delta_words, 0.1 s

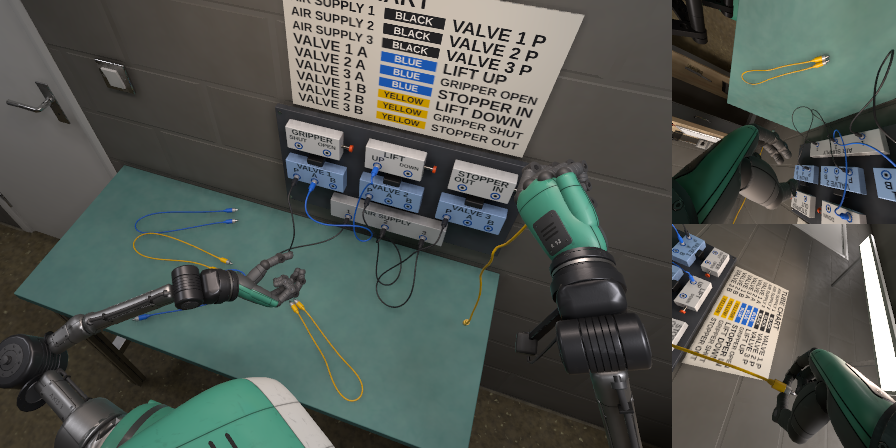R 282 430 384, 62 17 76, -71 -29 64, 1, tips 18 35 106, 19 56 107, 7 45 63, -10 43 56, -22 42 51. L -95 835 510, 73 -3 68, -42 -81 41, 29, tips 15 -25 124, 24 -69 125, 6 -68 125, -10 -40 66, -22 -39 60. Base. Camera 1104, -1 80 59, 100 1 0

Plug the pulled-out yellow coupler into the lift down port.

R down 1 tipaway 0 close 1t500508497i501492496m500500500r500499500l501500500 L right 0 open 1t500500500m500500500r500500500l500500500
